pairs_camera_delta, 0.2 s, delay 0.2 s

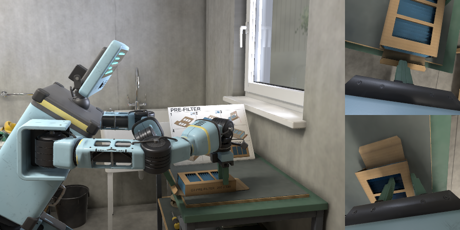R 198 248 1272, 7 97 24, 20 22 -96, 43. L -3 265 1288, 46 86 24, 20 16 -97, 0. Base. Camera 1294, -1 -98 -17

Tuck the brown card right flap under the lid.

R: position x=-1 y=+20 z=+4 rotation rx=-2.1 ry=-1.0 rz=+0.3 grip=-6 | L: position x=-7 y=+16 z=+2 rotation rx=+0.5 ry=-0.3 rz=-0.9 | base forward=+0 left=+0 turn_left=+0.0
